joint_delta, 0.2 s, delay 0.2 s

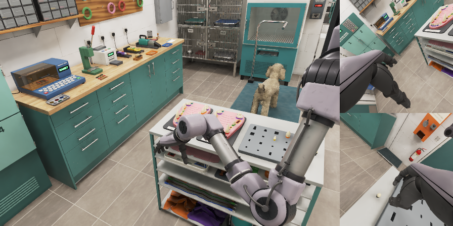R joints -41 49 115 76 -75 -107, 126 -369 114, -1 -1 -100, -42 91 0, 20, tips 15 22 124, 23 71 126, 5 43 74, -11 40 66, -27 38 59. L joints -6 35 124 26 -76 19, 445 380 297, 0 0 -100, -100 0 0, 96, tips 15 12 123, 26 -105 124, 5 -106 125, -16 -106 122, -40 -102 103. Torso joints 702. Base. Camera -77 859 922, 64 -57 -52, -69 -72 -5

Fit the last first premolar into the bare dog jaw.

R555394393426437383500t500500500i499500500m500500500r500500500l500500500 L500498500498499499500 B500500500
